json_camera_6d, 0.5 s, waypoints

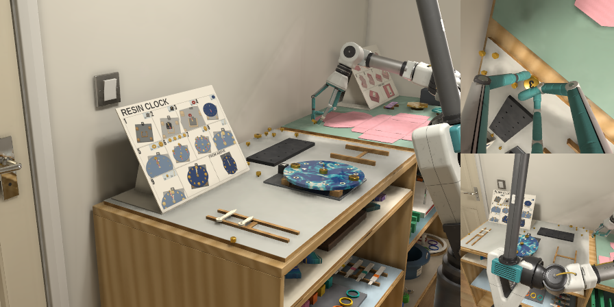R 353 -132 2148, -42 89 21, 79 46 -40, 35, tips 0 -21 200, -25 -14 168, -19 11 200. Base. Camera 1418, 0 -95 -30
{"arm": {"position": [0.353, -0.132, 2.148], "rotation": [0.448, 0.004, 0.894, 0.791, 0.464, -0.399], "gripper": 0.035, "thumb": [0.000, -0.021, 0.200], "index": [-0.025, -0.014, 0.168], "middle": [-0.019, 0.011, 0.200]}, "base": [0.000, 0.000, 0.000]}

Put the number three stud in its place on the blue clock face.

{"arm": {"position": [0.324, -0.121, 2.095], "rotation": [0.789, -0.037, 0.613, 0.593, 0.305, -0.745], "gripper": 0.020, "thumb": [0.000, -0.015, 0.198], "index": [-0.025, -0.015, 0.169], "middle": [-0.013, 0.003, 0.198]}, "base": [0.000, 0.000, 0.000]}
